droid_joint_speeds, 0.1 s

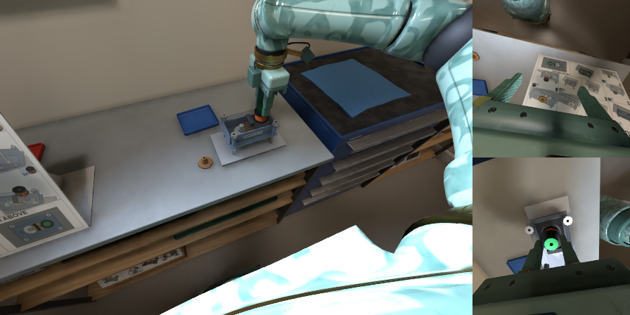R joints 109 48 -94 102 130 -109 0, 513 -236 954, 0 0 -100, -100 1 0, 34. L joints 147 69 -108 115 164 -132 95, 402 337 1106, 0 -1 -100, 1 100 -1, 110. Torso joints 255. Base. Head -21 55. Camera 169 -26 1278, 53 -20 -82, -36 -93 0

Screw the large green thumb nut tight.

[-0.31, 0.00, 0.41, 0.00, 0.01, -0.34, -2.03, 0.69, 0.00, 0.00, 0.00, 0.00, 0.00, 0.00, 0.00, 0.00, 0.000, 0.000, 0.000, 0.00, 0.00, 0.00]
